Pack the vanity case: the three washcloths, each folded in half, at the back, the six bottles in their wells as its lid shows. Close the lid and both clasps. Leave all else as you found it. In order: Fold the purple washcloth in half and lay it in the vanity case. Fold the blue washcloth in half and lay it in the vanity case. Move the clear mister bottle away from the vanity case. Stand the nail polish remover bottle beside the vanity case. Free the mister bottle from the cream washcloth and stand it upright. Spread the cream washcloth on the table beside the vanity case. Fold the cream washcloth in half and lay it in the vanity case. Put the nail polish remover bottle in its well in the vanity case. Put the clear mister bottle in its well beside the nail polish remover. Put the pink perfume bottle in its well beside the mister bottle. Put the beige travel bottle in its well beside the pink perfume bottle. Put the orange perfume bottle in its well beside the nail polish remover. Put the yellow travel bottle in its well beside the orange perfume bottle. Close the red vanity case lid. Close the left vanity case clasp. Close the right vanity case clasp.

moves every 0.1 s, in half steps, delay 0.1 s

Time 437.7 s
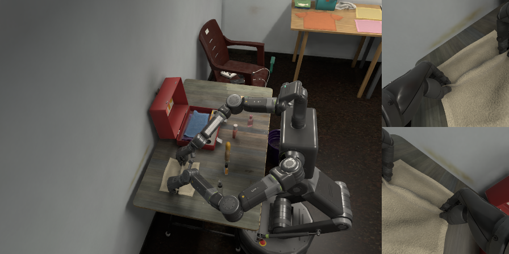C545 R473877553498599490402500520000t516538625i522553626m503553625r487547622l472549609e554803604 L464877510502599511598500480000t515464625i522448626m503450625r487453622l472451610e535815438

R503508503
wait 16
R503502503 L502498499
R503496503 L502492499
R505484502m502487493 L504480499
R505470502 L504466501
R505454502m503488494 L504454501
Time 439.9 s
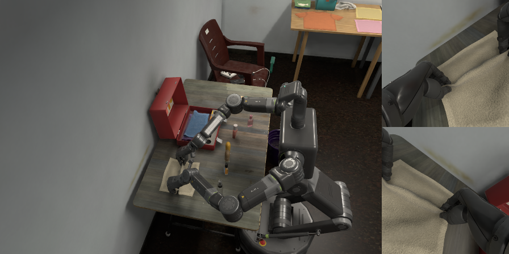C545 R473876553498600490402500520000t516539625i522553627m502552625r487547622l472549609e554802604 L464876509502599510598500480000t515464625i522448626m503450625r487453622l472451610e535814437

R504446501 L505446502
R504440501 L503440503
R504442501e501464508 L504440501
R505440502e501464508 L504440499
R505440502e503466508 L504440501
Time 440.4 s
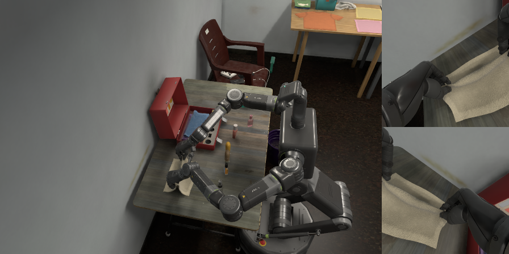C545 R474861553498599490402500520000t516539625i522554627m503552625r487547622l472549609e554792608 L465861509502599510598500480000t515464625i522448626m503450625r487453622l472451610e535808435

R505440502e505468507 L505438502
R507440502498500501500e505470509 L508440504
R512444504e506472511 L510442505
R513444508 L511444509
R518444511 L517444511499502498500
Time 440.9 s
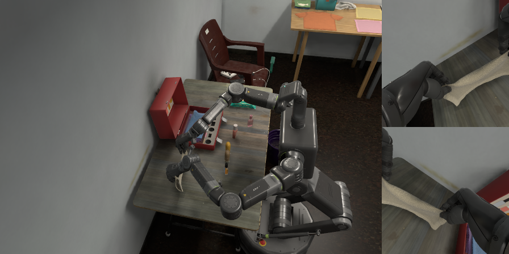C545 R475846554498599489402500520000t516539625i522554627m503552625r487547622l472549609e556784611 L466845510502599510598500480000t515464625i522448626m503450625r487453622l472451610e534801434

R524446513500502500500 L520446514
R529448515 L524448515e495474504
R529450517499502498500 L527450518498502501500
R532450519 L528450520
R532454519500502500500e519470523 L528452520500502500500
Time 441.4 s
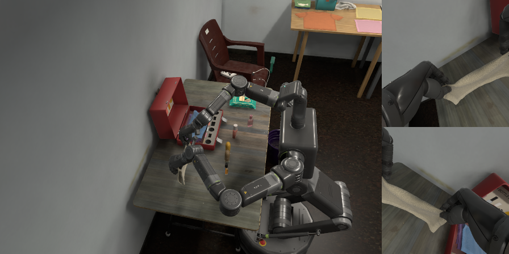C545 R481834557497599489402500521000t516539625i522554627m503552625r487547622l472549609e559778617 L471833513503599510598500479000t515464625i522448626m503450625r487453622l472451610e533796434

R534456520500502500500 L530456519500504500500
R537458521 L535458522
R541464520499502498500 L538462523
R542468524 L540468524
R545476525 L545474525
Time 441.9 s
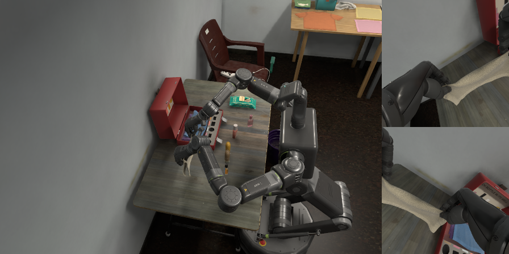C545 R491822563498599489403500523000t516539625i522554627m503552625r487547622l472549609e567770626 L480821519502600510597500477000t515464625i522448626m503450625r487453622l472451610e532791437

R547478526 L550480527
R552482527 L552482528
R552484528e535488534 L550484527e495484510
R552486528e537488534 L550484527
R547486526 L549486525
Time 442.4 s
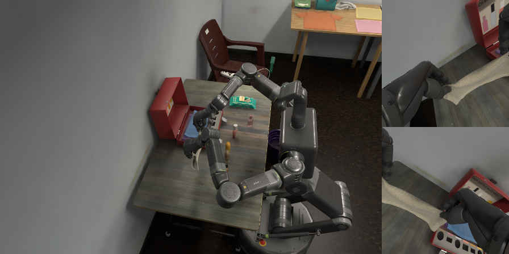C545 R502817569497599489403500523000t516539625i522554627m503552625r487547622l472549609e574768634 L492817525502600510597500477000t515464625i522448626m503450625r487453622l472451610e531788439

R539488520 L541488522
R533490516 L533490516
R523492511 L523492511
R515494506 L513494506
L507496502
